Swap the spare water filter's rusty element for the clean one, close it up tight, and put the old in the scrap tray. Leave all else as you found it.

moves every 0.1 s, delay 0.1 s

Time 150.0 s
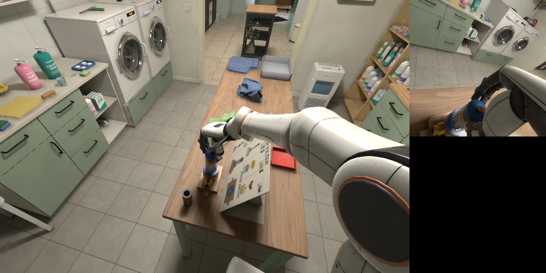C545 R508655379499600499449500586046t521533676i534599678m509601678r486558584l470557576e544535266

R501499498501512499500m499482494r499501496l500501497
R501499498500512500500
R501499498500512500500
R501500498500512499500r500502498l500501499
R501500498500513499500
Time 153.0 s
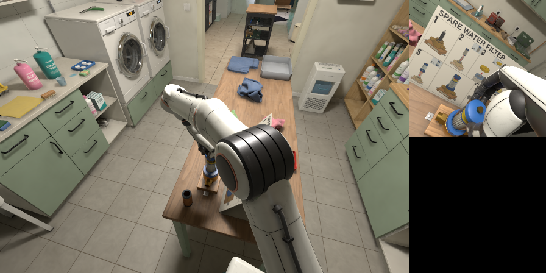C545 R508655380501600501592500460045t516533676i535598678m509601678r486560580l469559573e519561298

R499499497499509501500t511531492r499501499
R500499498500498500500
Rt515531492
R500499498501499500500
hold
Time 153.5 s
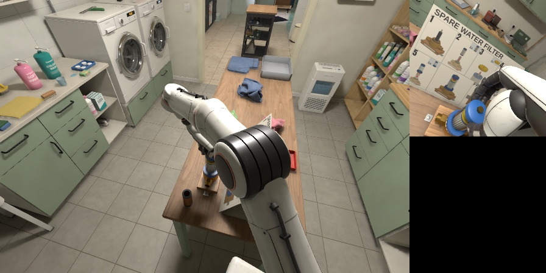C545 R509655380501600501592499460045t516533676i535598678m509601678r485561579l469559572e519561299

hold
Rt510522495i497488497m500487496
Rt503507499i499497499m500496499
Rt500499500i500501500m500501500
Rt500499500i500501500m500501500
Rt500498500i500502500m500501500
R501499498t500498500i500502500m500502500
Rt502494500i499507500m500506500r500499502l500499502
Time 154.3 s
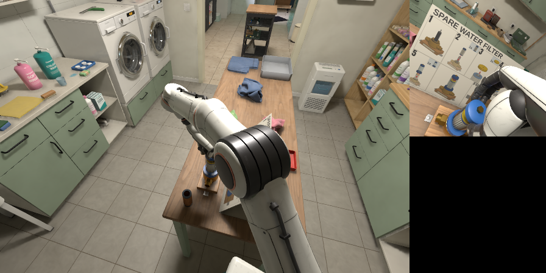C545 R509655380501600501591499459051t516530676i536601678m509604678r485561579l469559572e519561299

Rt503493500i499510500m500508500r500499505l501497504
Rt504495500i499507500m500505500r500498505l502496506
Ri499503500m500501500r500498509l501498507
R501496499t502500501m500498500r500499506
R501485499500497500500r500500505l501499504
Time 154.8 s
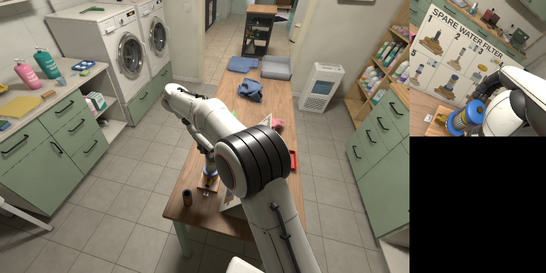C545 R509655380501600501591500459065t520524676i534610678m509610678r486558589l469556581e520561299

R499473497500494500500t501500500r500500503l501500502
R493465490500491500500r500500503l501500503
R486466481500489500500r500500503
R475481469500487500500r500499502
R468498461500487500500
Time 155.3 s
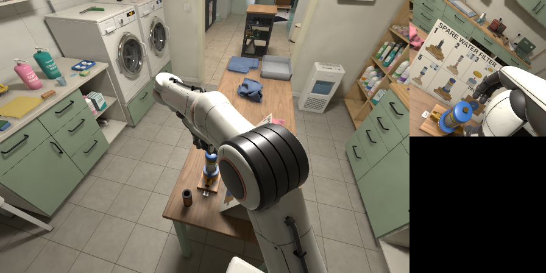C545 R502640372500600501597500476064t521524677i534610678m509609678r486558593l470555584e520551288

R466510459499488499500
R467517460499487500500
R471526464499487500500
R476534469499488501500
R482538477499489501500
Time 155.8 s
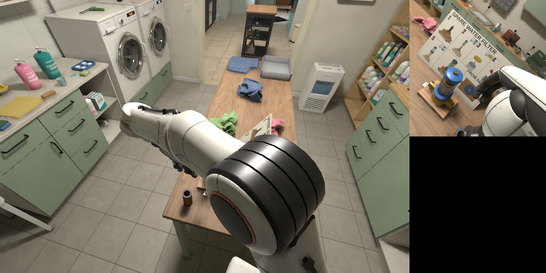C545 R487650355501600501600499498064t521524677i534610678m509609678r486557594l470555584e516547278

R488538485500489501500
R494535491500491501500
R498530495500493501500
R499525497499494501500
R500517499500496501500
